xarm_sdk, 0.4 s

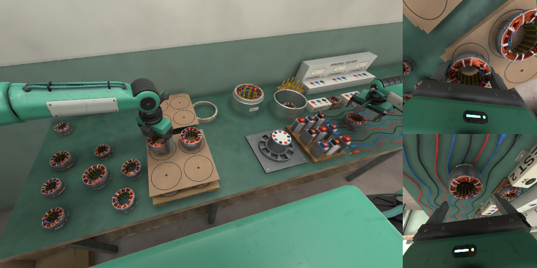R 487 -925 85, 19 -46 -87, 93 38 1, 110. L 519 26 135, -1 0 -100, -71 -70 1, 88. Base. Head -16 50. Camera 131 -24 614, 62 -17 -77, -27 -96 0
right.set_servo_cartesian([486.7, -924.9, 85.0, 179.4, 29.8, 111.9])
right.set_gripper_position(847)
left.set_servo_cartesian([519.4, 26.0, 135.4, 179.4, 0.4, -45.2])
left.set_gripper_position(677)
base.move(0.0, 0.0, 0.0)
head.move(-15.5, 49.8)

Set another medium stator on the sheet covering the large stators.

right.set_servo_cartesian([486.2, -924.8, 85.2, 179.4, 29.8, 111.9])
right.set_gripper_position(850)
left.set_servo_cartesian([518.0, 25.1, 134.8, 179.7, 0.2, -45.3])
left.set_gripper_position(598)
base.move(0.2, 0.1, 0.0)
